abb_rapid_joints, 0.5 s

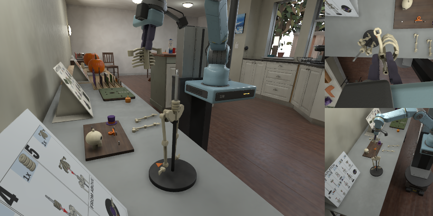R joints 46 45 -21 61 -7 75 -5, 428 -562 370, 8 -21 -98, -98 -17 -5, 15. Torso joints 573. Camera 931 -744 363, -86 40 -31, 41 91 2
MoveAbsJ [45.8,44.7,-21.4,61.4,-6.5,75.0,-5.4], vmax, fine, tool0;
g_MoveTo 14.7;
Set_torso [572.7];

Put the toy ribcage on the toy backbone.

MoveAbsJ [40.0,45.3,-17.0,56.5,-9.8,75.4,-14.0], vmax, fine, tool0;
g_MoveTo 0.1;
